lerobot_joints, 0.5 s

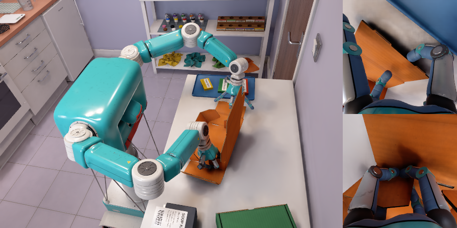R joints 90 42 -85 100 74 -76 -51, 512 -118 11, 31 -4 -95, -61 76 -23, 3, tips 0 -10 121, 7 0 118, 0 7 118, -6 0 118. L joints 93 54 -98 73 -59 68 108, 555 249 15, -5 -24 -97, 18 95 -25, 40, tips 0 24 110, 92 0 112, 0 -29 111, -96 0 108. Torso joints 379. Base. Camera 592 -751 973, -25 66 -71, 96 24 -11
{"right_j1.pos": 90.3, "right_j2.pos": 42.0, "right_j3.pos": -85.2, "right_j4.pos": 100.0, "right_j5.pos": 74.3, "right_j6.pos": -75.7, "right_j7.pos": -50.7, "right_grip.pos": 2, "right_thumb_x.pos": 0.0, "right_thumb_y.pos": -9.8, "right_thumb_z.pos": 120.6, "right_index_x.pos": 7.3, "right_index_y.pos": 0.0, "right_index_z.pos": 118.3, "right_middle_x.pos": 0.0, "right_middle_y.pos": 6.6, "right_middle_z.pos": 118.5, "right_ring_x.pos": -6.0, "right_ring_y.pos": 0.0, "right_ring_z.pos": 118.1, "left_j1.pos": 92.7, "left_j2.pos": 54.2, "left_j3.pos": -97.6, "left_j4.pos": 73.1, "left_j5.pos": -59.2, "left_j6.pos": 67.9, "left_j7.pos": 108.4, "left_grip.pos": 32, "left_thumb_x.pos": 0.0, "left_thumb_y.pos": 24.2, "left_thumb_z.pos": 110.0, "left_index_x.pos": 91.8, "left_index_y.pos": 0.0, "left_index_z.pos": 112.4, "left_middle_x.pos": 0.0, "left_middle_y.pos": -29.4, "left_middle_z.pos": 111.0, "left_ring_x.pos": -96.3, "left_ring_y.pos": 0.0, "left_ring_z.pos": 108.5, "t1.pos": 379.4, "forward.pos": 0.0, "left.pos": 0.0, "turn_left.pos": 0.0}

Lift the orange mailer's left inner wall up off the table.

{"right_j1.pos": 89.2, "right_j2.pos": 41.3, "right_j3.pos": -86.1, "right_j4.pos": 99.1, "right_j5.pos": 73.9, "right_j6.pos": -74.8, "right_j7.pos": -51.3, "right_grip.pos": 0, "right_thumb_x.pos": 0.0, "right_thumb_y.pos": 7.3, "right_thumb_z.pos": 109.5, "right_index_x.pos": -12.7, "right_index_y.pos": 0.0, "right_index_z.pos": 104.3, "right_middle_x.pos": 0.0, "right_middle_y.pos": -14.3, "right_middle_z.pos": 103.5, "right_ring_x.pos": 13.0, "right_ring_y.pos": 0.0, "right_ring_z.pos": 104.1, "left_j1.pos": 95.5, "left_j2.pos": 50.4, "left_j3.pos": -100.5, "left_j4.pos": 75.7, "left_j5.pos": -63.5, "left_j6.pos": 66.8, "left_j7.pos": 116.0, "left_grip.pos": 36, "left_thumb_x.pos": 0.0, "left_thumb_y.pos": 28.5, "left_thumb_z.pos": 110.8, "left_index_x.pos": 95.9, "left_index_y.pos": 0.0, "left_index_z.pos": 108.3, "left_middle_x.pos": 0.0, "left_middle_y.pos": -29.6, "left_middle_z.pos": 111.1, "left_ring_x.pos": -96.5, "left_ring_y.pos": 0.0, "left_ring_z.pos": 108.9, "t1.pos": 378.8, "forward.pos": -0.2, "left.pos": 0.0, "turn_left.pos": 0.0}
